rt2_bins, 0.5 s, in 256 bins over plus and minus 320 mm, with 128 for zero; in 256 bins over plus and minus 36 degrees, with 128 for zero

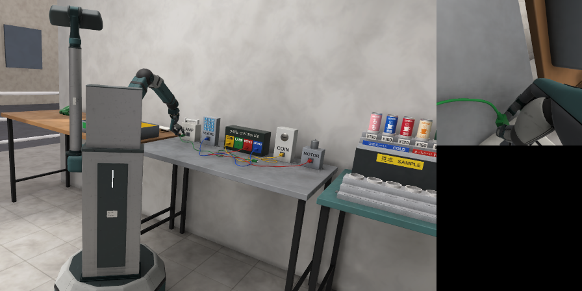R 559 -400 849, 4 -75 -66, 54 57 -62, 4, tips 14 33 124, 16 59 125, 7 45 62. Base. Camera -1644 -107 1293, 95 -24 -22, -22 -97 9

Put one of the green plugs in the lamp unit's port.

0 132 123 129 126 126 126 255 128 128 128 128 128 128 128 128 128 128 128 128
